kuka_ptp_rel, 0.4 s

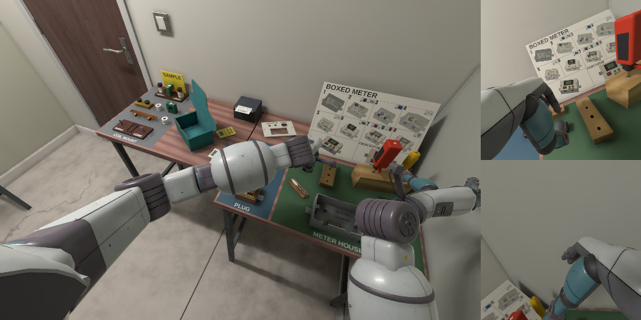R joints 1 10 -4 133 -56 -78 113, 538 -396 275, 86 -30 -41, -21 -95 24, 119, tips 21 -14 152, 30 130 154, 6 130 155. L joints 51 18 -65 93 12 -61 64, 712 -133 78, 16 -22 -96, -97 13 -19, 9, tips 24 -37 133, 26 -78 135, 8 -54 92. Torso joints 569. Camera 103 18 726, 64 15 -75, 22 -97 0

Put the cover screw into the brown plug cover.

L: PTP_REL {A1 7.88, A2 -4.87, A3 -4.66, A4 -11.51, A5 14.93, A6 5.50, A7 -18.83}
L: GRIP(8.8)
L: SET_index({index_x 0.0, index_y -1.7, index_z 0.6})
